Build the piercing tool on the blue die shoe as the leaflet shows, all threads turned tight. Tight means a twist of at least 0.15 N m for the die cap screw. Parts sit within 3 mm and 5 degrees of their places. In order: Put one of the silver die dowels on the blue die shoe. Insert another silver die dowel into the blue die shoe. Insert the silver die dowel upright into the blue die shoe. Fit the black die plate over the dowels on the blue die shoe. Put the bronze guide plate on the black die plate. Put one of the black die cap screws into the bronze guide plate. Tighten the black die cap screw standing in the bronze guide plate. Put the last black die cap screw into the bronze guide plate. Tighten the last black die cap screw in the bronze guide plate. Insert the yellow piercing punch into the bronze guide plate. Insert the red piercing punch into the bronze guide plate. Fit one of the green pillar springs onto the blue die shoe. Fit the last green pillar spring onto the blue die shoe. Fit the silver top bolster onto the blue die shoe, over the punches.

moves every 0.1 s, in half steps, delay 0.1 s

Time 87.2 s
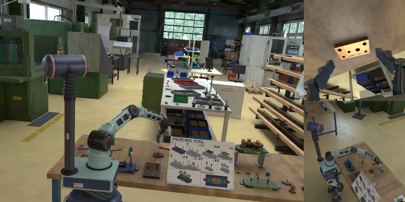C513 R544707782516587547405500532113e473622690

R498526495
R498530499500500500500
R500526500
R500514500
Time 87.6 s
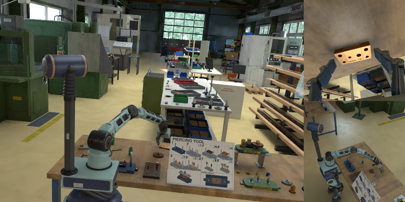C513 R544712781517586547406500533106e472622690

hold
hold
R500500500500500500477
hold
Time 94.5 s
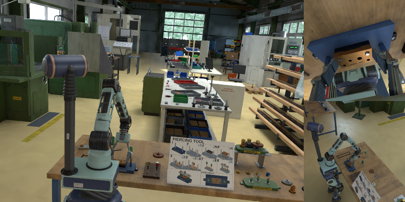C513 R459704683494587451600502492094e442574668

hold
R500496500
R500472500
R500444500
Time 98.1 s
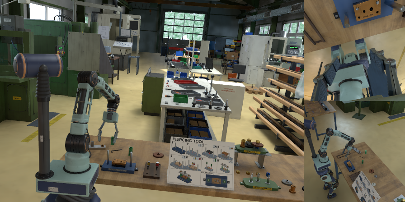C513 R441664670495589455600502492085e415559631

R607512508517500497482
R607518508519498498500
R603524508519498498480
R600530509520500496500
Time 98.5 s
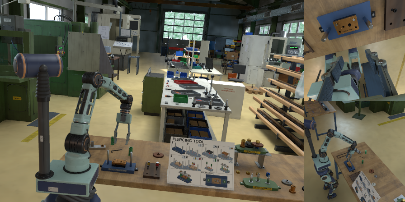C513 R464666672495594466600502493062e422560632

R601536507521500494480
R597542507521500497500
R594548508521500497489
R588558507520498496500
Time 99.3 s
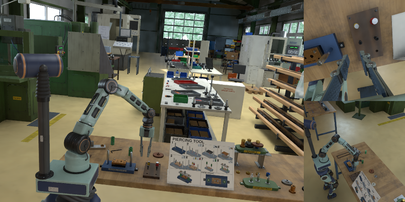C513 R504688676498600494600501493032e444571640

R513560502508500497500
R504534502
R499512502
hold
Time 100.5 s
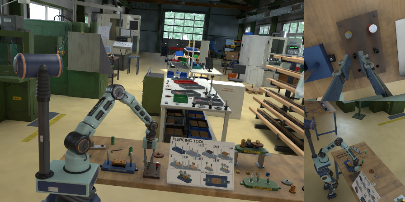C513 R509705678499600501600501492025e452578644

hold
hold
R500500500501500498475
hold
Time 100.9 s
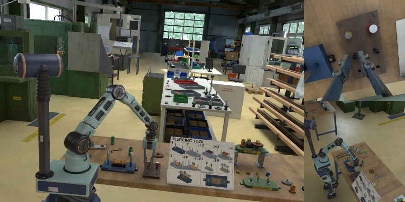C513 R509706678499600501600501492025e453578644

hold
hold
hold
hold
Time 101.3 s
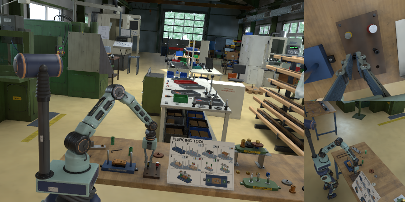C513 R509706678500600501600500492012e452578644

hold
hold
R500484500
R498466499500496500500
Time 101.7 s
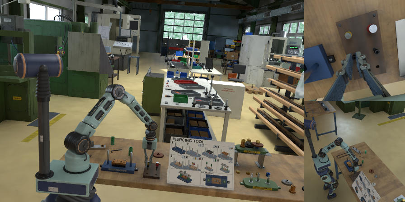C513 R509705678500600501600500492011e452578644

R488446492500484500500
R475436483499470502500
R452436470499450502500
R432446458499436502500
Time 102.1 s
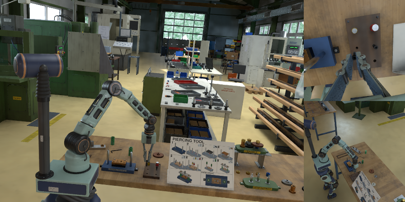C513 R505693675500600501600500509011e448571638

R423462458500430500500
R422472464499428502500
R421480475499428502500
R418484485499428502500
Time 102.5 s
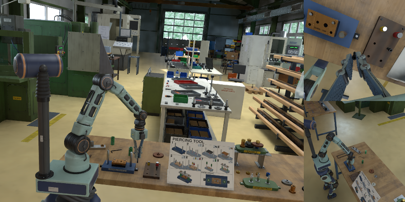C513 R489685666500600502581499559011e437560624

R419490496497430501500
R418494509497428501500
R415498523499428502500
R415504532501430503500
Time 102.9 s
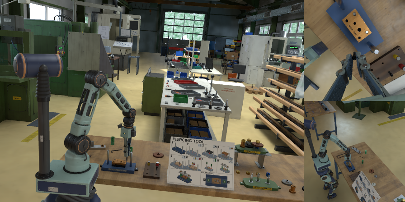C513 R471683666500600501539499592011e429556616

R417512542501432503500
R425518544500440500500
R442526536500454500500
R462530524501470503500
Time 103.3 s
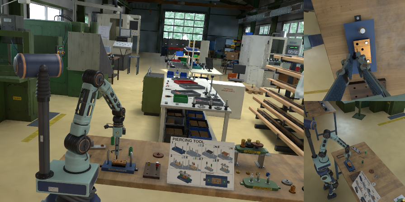C513 R453686675500600500491500600011e425555617

R483520512501484503500
hold
R500500500
hold
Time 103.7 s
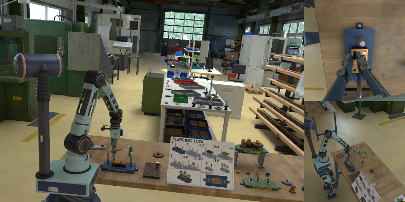C513 R450690677499600500481500598011e426557621

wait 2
R502502501
R502506501501500498500
R502508501
R500510500
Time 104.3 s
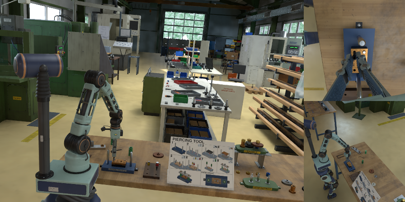C513 R450690677500600501481499598011e427557621

R501510498
R500512500
R500510500
R500510500
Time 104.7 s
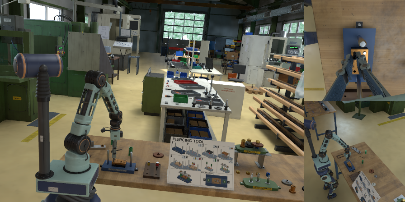C513 R450693677500600501481499598011e427557623

R500510500
R500510500
R500510500
R500510500
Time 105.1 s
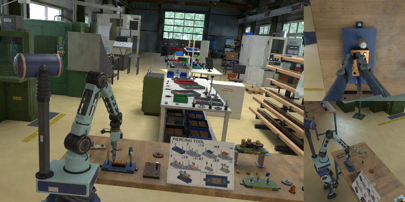C513 R450695677500600501481499598011e428558624

R500510500
R500510500
R500510500
R500510500
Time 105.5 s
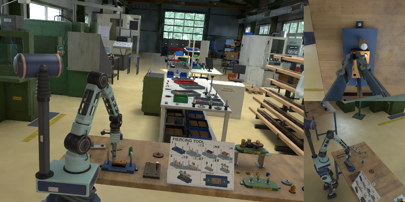C513 R450697677500600501481499598011e429559626

R500510500
R500512500
hold
R500500500
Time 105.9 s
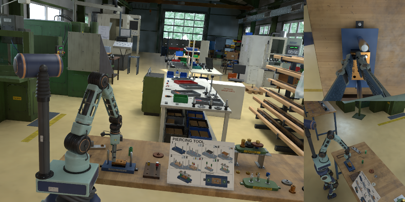C513 R450699677500600501481499598011e430560628

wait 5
R500500500500504500500
R500502500500516500500
R502504501500534500500
R500504500500564500500
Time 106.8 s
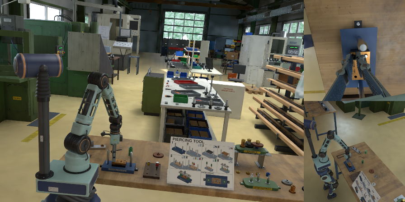C513 R450699677500600501490499599011e430560628

R500504500500590500500
R500504500500600500500
R500504500500604500500
R500504500500606500500
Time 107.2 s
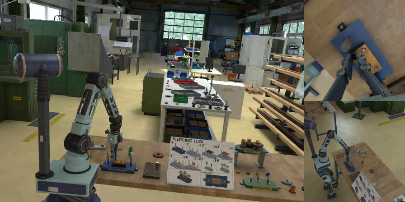C513 R450699677500600501553499585011e427560629

R501502498500606500500
R501502498500604500500
R501502498500604500500
R501502498500604500500
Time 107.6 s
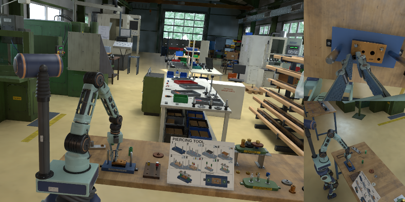C513 R450699677499600501597500523011e423560631

R501502498500604500500
R500502500498604499500
R500502500498604499500
R500502500501604498500
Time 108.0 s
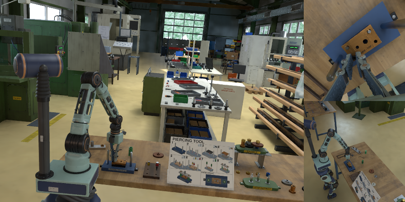C513 R450700677500600500585501447011e419560634

R500502500501604498500
R500502500500604500500
R500502500500602500500e469508518
R500502500501602498500
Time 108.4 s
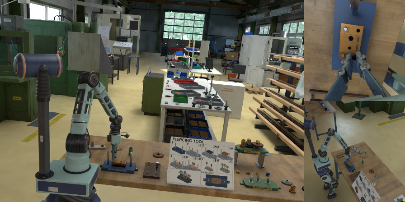C513 R450700677500600501523501403011e414561636

R500502500501604498500
R500500500500604500500
R500500500500602500500
R500500500501602498500
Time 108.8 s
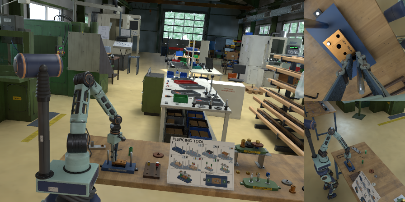C513 R450700677500600500448500415011e407563640

R500500500501602498500
R500500500501602498500
R501500503501604498500
R501500503501604498500
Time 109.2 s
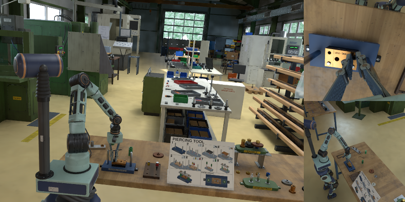C513 R450700677500600500403500477011e400566644

R501500503501602498500
R501498503501602498500
R501498503501596498500
R501498503501560498500
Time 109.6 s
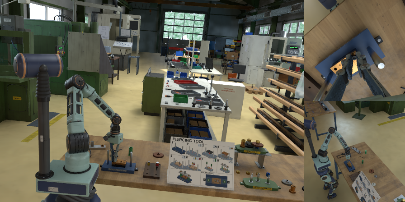C513 R450700677499600500414499551011e391572649

R502498501501522498500
hold
hold
R500500500
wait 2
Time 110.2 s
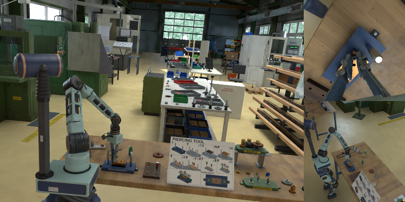C513 R450700677500600500425500566011e388574650

hold
R500500500500500500510
R500500500500500500507
hold
hold
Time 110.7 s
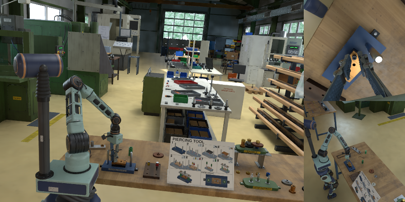C513 R450700677500600501424499566019e388574650

R500500500500494500500
R502498501500480500500
R502496501500456500500
R502498501500424500500
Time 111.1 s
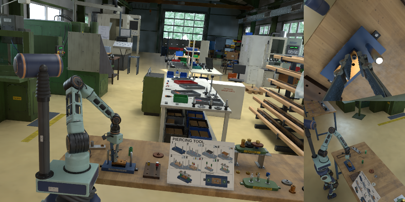C513 R450700677500600501418500557019e389573650

R500500500500400500500
R500500500500390500500
R500500500498390499500
R500500500498392499500
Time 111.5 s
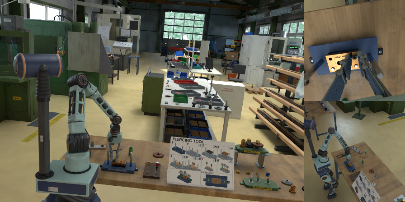C513 R450700677500600501401500485019e397568645

R500500500499390502500
R501500498499390502500
R500500500500390500500
R499500502500392500500
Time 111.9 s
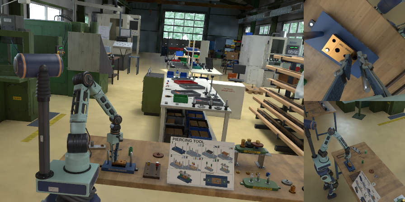C513 R451700677500600501444501417019e405564640

R500500500499390502500
R500500500499390502500
R500500500500390500500
R500500500500390500500
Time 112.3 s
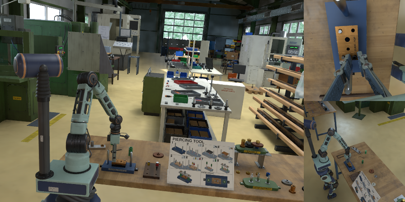C513 R450700677500600501524501403019e413562637

R500500500500392500500
R500500500500392500500e518496491
R498500499498390499500
R498502499498390499500
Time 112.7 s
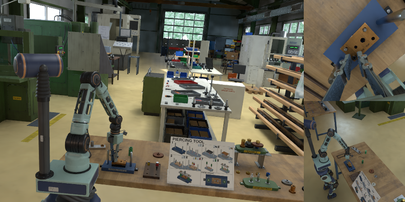C513 R450700677500600501588500452019e418560634

R500502500499390502500
R501500498499390502500
R500500500500390500500
R500500500500390500500
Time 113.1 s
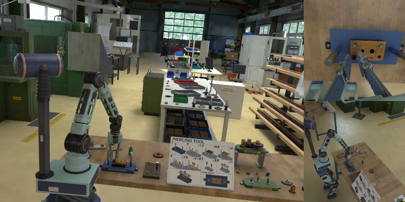C513 R450700677500600501595500532019e423560632

R500500500500390500500
R500500500500390500500
R500500500500390500500
R500500500500390500500
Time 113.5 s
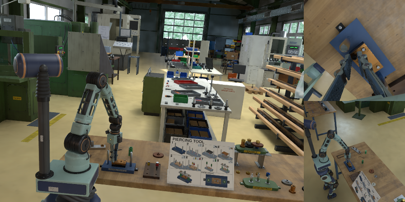C513 R450700677500600501539499592019e427560630

R500500500500390500500
R500500500500390500500
R500500500499392502500e514502494
R500500500499390502500
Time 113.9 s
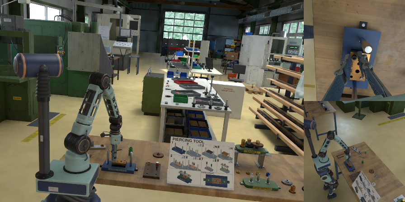C513 R451700677500600501458499591019e432560627

R499500502500398500500
R500500500500416500500e529504485
R498502499500434500500e537506483
R500502500500442500500e545508480
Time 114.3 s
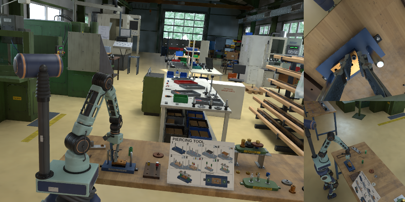C513 R450700677500600500410500543019e436560625

R500500500500458500500
R502500501502480501500
hold
R500500500500502500490
